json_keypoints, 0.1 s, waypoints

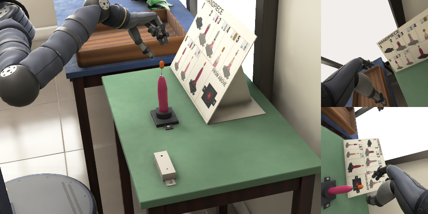R 445 -375 244, 45 -32 -83, 79 57 21, 54, tips 15 11 124, 24 79 125, 6 81 125, -10 41 65, -22 39 60. L 508 -23 334, 0 0 -100, -100 0 0, 96, tips 15 12 123, 21 -106 124, 4 -106 125, -13 -107 122, -28 -104 102. Base. Camera -37 -1609 822, 31 80 -51, 92 -39 -6
{"right": {"points": [390.6, -337.3, 344.2, 415.3, -396.6, 236.2, 474.2, -354.2, 252.0], "thumb": [15.1, 10.6, 124.3], "index": [23.7, 79.2, 125.4], "middle": [5.9, 80.6, 125.4], "ring": [-9.6, 40.6, 65.5], "little": [-21.5, 38.7, 59.8]}, "left": {"points": [508.0, -23.5, 453.7, 450.0, -23.4, 333.7, 566.0, -23.3, 333.7], "thumb": [15.1, 12.0, 123.1], "index": [21.1, -105.7, 124.2], "middle": [4.0, -106.2, 125.3], "ring": [-12.5, -106.9, 121.6], "little": [-28.1, -104.4, 102.2]}, "base": [0.0, 0.0, 0.000]}

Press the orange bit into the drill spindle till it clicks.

{"right": {"points": [416.6, -346.6, 348.7, 424.5, -388.4, 232.5, 479.6, -366.4, 244.0], "thumb": [15.1, 17.5, 124.3], "index": [23.7, 71.1, 125.4], "middle": [5.9, 72.4, 125.4], "ring": [-9.6, 40.7, 65.4], "little": [-21.8, 39.8, 58.5]}, "left": {"points": [508.1, -23.6, 454.0, 450.1, -23.5, 334.0, 566.1, -23.5, 334.0]}, "base": [-0.2, 0.0, -0.001]}
